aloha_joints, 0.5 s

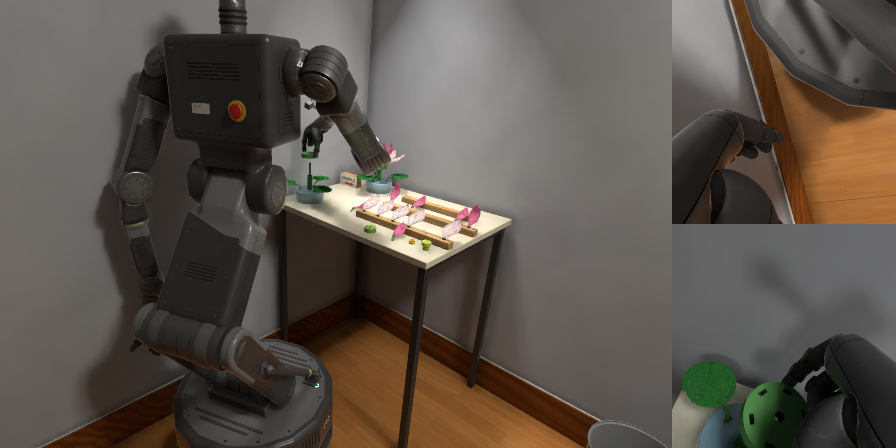R joints 44 13 -39 93 53 -83 -4, 463 20 948, -15 10 -98, 57 82 -1, 40, tips 15 8 124, 15 82 125, 7 45 62, -10 42 56, -22 42 51. L joints -24 13 -29 33 -13 -13 43, -154 289 415, -67 10 -73, -74 -3 67, 96, tips 15 12 123, 21 -106 124, 4 -106 125, -13 -107 122, -28 -104 102. Torso joints 352. Base. Camera -910 -615 1256, 87 33 -36, 37 -93 3
[-0.414, 0.235, -0.515, 0.570, -0.224, -0.226, 0.745, 1.00, 0.015, 0.012, 0.123, 0.021, -0.106, 0.124, 0.004, -0.106, 0.125, -0.013, -0.107, 0.122, -0.028, -0.104, 0.102, 0.762, 0.219, -0.686, 1.628, 0.931, -1.443, -0.063, 0.42, 0.015, 0.008, 0.124, 0.015, 0.082, 0.125, 0.007, 0.045, 0.062, -0.010, 0.042, 0.056, -0.022, 0.042, 0.051, 0.352, 0.000, 0.000, 0.000]

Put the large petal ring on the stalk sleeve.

[-0.414, 0.235, -0.515, 0.571, -0.224, -0.227, 0.745, 1.00, 0.015, 0.012, 0.123, 0.021, -0.106, 0.124, 0.004, -0.106, 0.125, -0.013, -0.107, 0.122, -0.028, -0.104, 0.102, 0.766, 0.232, -0.726, 1.603, 0.938, -1.386, -0.062, 0.26, 0.016, 0.021, 0.124, 0.016, 0.070, 0.124, 0.007, 0.044, 0.063, -0.011, 0.043, 0.056, -0.022, 0.042, 0.051, 0.352, 0.000, 0.000, 0.000]
